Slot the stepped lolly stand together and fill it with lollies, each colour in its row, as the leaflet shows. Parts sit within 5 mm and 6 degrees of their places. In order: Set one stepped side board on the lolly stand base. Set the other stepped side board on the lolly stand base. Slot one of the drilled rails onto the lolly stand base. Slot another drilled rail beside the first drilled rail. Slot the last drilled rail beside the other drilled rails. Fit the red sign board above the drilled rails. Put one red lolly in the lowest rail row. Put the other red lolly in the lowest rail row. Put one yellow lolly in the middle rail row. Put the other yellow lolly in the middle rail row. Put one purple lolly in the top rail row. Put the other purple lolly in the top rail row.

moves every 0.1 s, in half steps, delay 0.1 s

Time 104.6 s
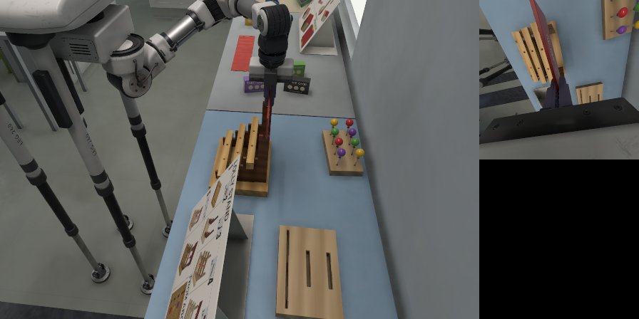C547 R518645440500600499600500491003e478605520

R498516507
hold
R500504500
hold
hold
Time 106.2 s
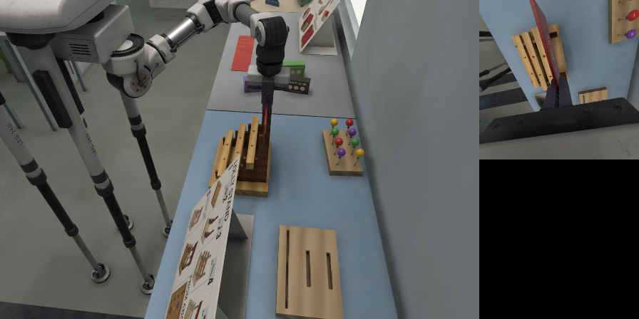C547 R517653444499600499600501491003e477609523

R500510500
R498512501
R498512501
R500510500
R500508500
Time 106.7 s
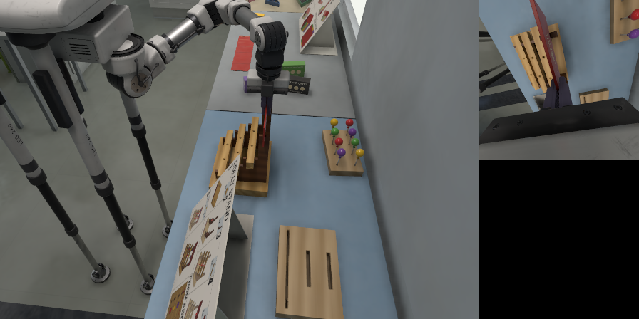C547 R517657444499600499600501491003e477610524

R499510498
R500510500
R500510500
R500510500
hold
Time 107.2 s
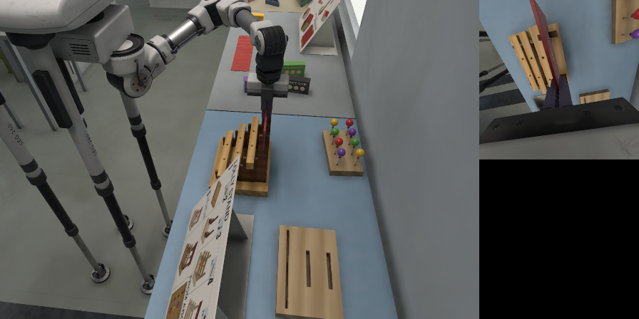C547 R517659444499600499600501491003e477611524

R500502500
hold
hold
R500502500500500500527
hold
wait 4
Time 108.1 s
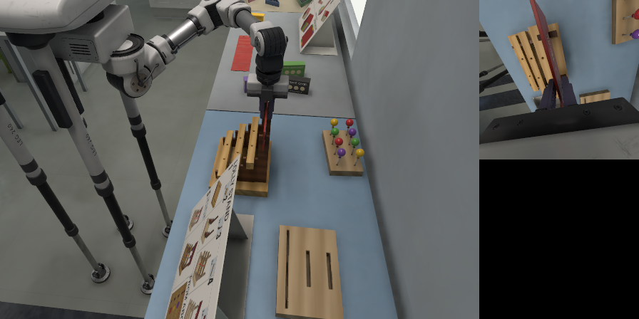C547 R517660444499600500600501491013e478611524

hold
hold
R500490500
R500472500
R504448501
R511426503
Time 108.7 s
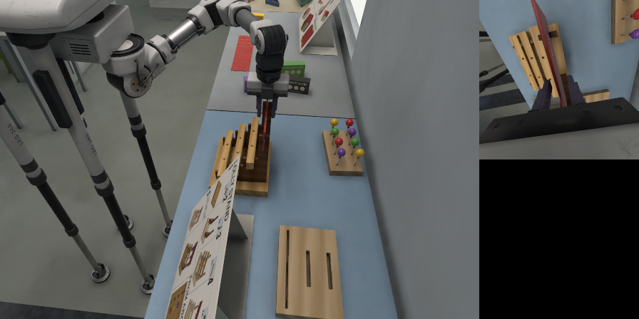C547 R517657444499600500600501491030e477610524

R534432508500502500500
R570460515500504500500
R595494519501506502500
R600520522501506502500
R597536520500506500514
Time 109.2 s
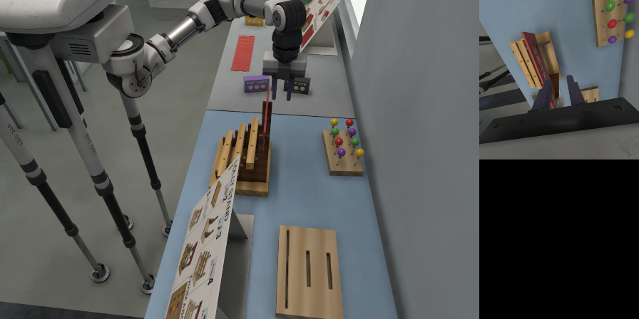C547 R530645447499600499599501488030e480607519

R595546521501506497500
R591556520501508497500
R584568518499508498500
R577576517499508498500
R571582517501510497500
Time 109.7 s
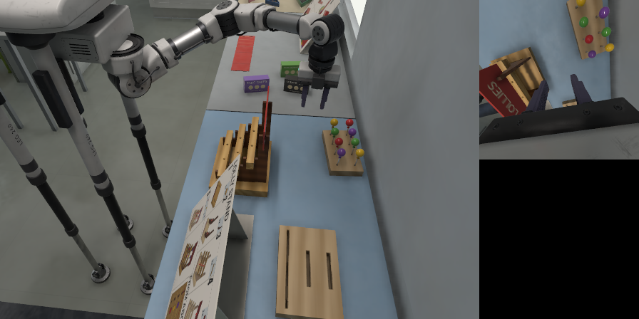C547 R551655452498600500598502483044e488615511

R570584515501510497500
R570582515499508498500
R570578515499506498500
R568576515501506497500
R554566511502506499500
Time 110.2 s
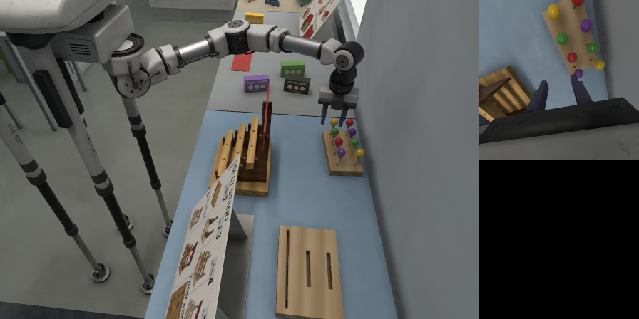C547 R570676456498600499597502475044e495627503

R534554506
R516536503
R507522502
R502510499
hold
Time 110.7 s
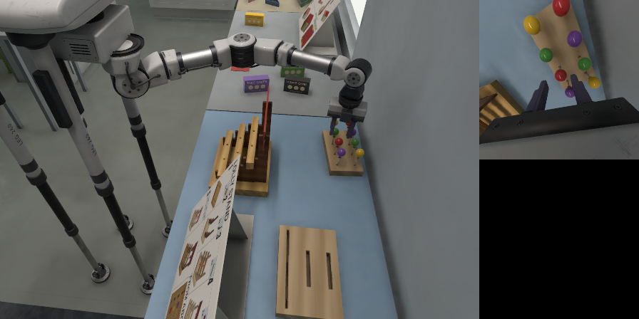C547 R580690458498600500596502472044e499633496

R500502500
hold
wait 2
R500520500499502498500
R502542499
R502550499
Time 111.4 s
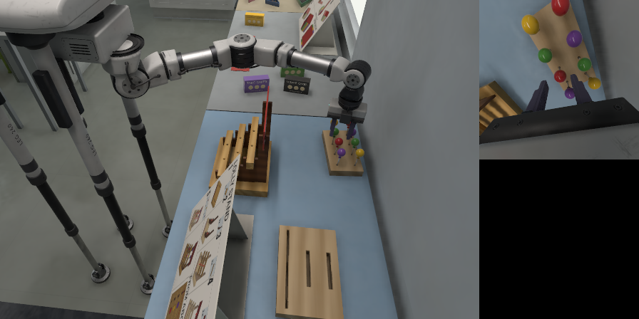C547 R580692458499600500596501472044e499634496

R502544499
R500526500
R500510500
hold
R500500500500500500460
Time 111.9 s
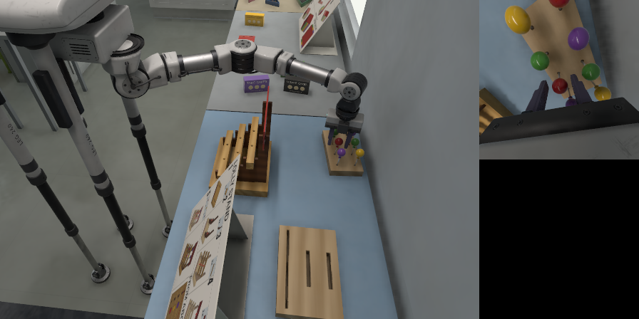C547 R580701458499600500596501471044e499638496

R500500500500500500460
R500500500500500500460
hold
R500500500500500500466
hold
hold
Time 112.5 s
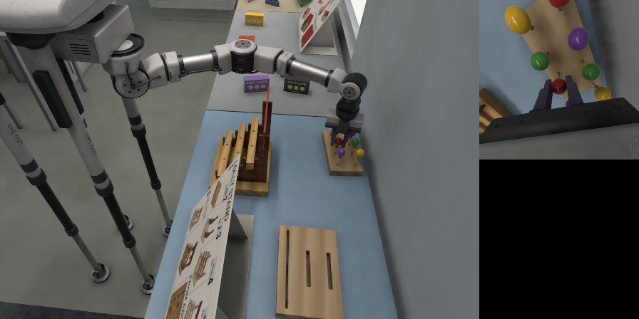C547 R580701458499600500596501471026e499638496

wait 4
R500480500
R498458501
R491436505
R481430513
R456428527500502500500
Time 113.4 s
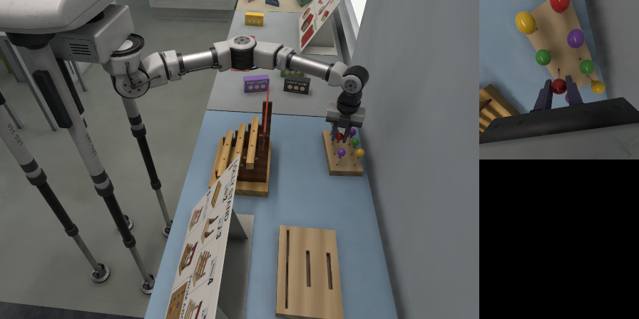C547 R579694458499600500596500471025e498634497

R430434538500504500500
R415442547500506500500
R409450549498506501500
R405460550499506503500
R401464550501506502500e432486581
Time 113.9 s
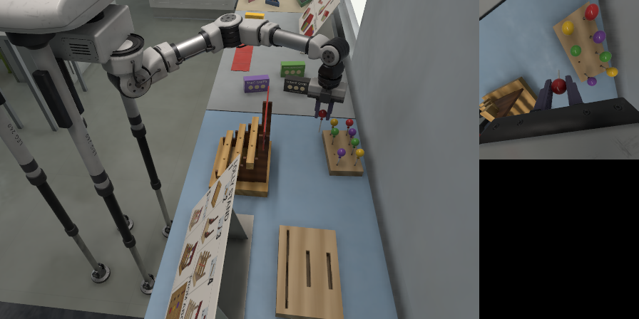C547 R562677468501600500595499468025e487625518

R401466550501506502500
R400468548501506502500
R397470545501506502500
R395472539501508502500
R392474531499508503500
